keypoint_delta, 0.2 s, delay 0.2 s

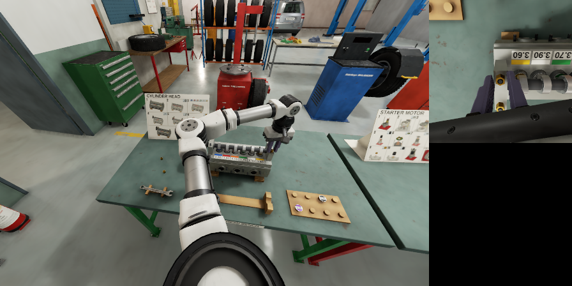R 269 485 460, 1 100 -2, -100 0 -8, 21. Base. Camera 1474, 0 69 72, 100 0 0

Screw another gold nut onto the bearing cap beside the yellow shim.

R499499499482501533523501469 B500500500
